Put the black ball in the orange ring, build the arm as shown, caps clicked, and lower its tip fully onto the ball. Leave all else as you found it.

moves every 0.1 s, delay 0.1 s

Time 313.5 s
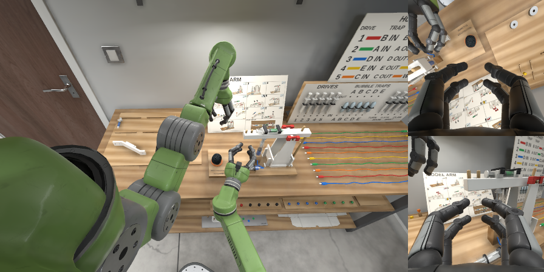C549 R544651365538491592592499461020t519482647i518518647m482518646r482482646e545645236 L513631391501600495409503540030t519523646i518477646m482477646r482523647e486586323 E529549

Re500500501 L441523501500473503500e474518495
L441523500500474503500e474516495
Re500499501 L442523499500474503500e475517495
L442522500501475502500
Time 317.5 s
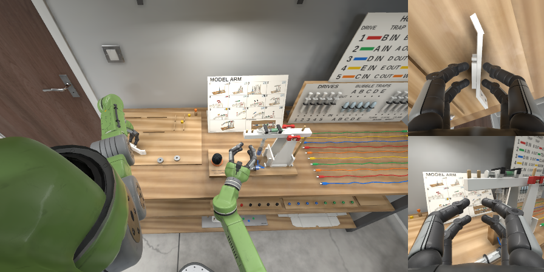C549 R544650365539491592592499461020t519482647i518518647m482518646r482482646e546644235 L407681396500600500452500413023t519519646i518480646m482480646r482519647e438606326 E529549

Lt500495500i500504500m500504500r500495500
Lt500495500i500504500m500504500r500495500
Lt499500500i500499500m500502500r500498500
Lt500488494i500518492m500519492r500481491
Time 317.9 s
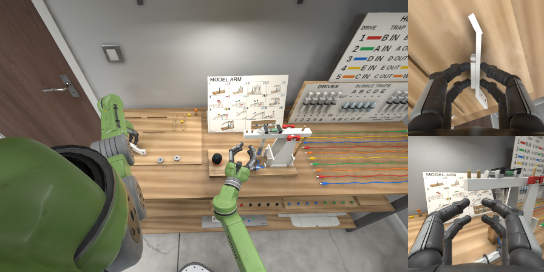C549 R544650365539491592592499461020t519482647i518518647m482518646r482482646e546644236 L407681396500600500452500413015t519514647i518483647m482484647r482514647e438606326 E529549

Lt500475486i500536480m500536479r500464478
Lt500467478i500546467m500546466r500454464
Li500544468r500455465
Li500544469m500544468r500456466
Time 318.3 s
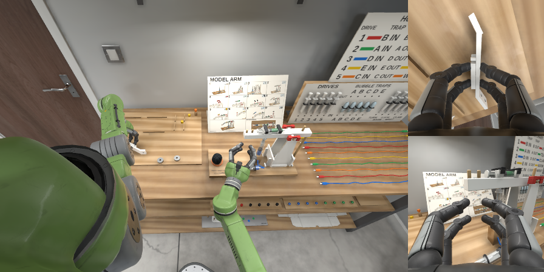C549 R544650365539491592592499461020t519482647i518518647m482518646r482482646e546644235 L407681396500600500452500413010t518512645i518486645m482486645r482512646e438606326 E529549

Lt500469480r500456467
hold
R500499498501501502500t500497500i500503500m500503500r500497500
R494499497504504513500t500491500i500509500m500509500r500491500
R488499497507507524500t500490500i500511500m500510500r500489500
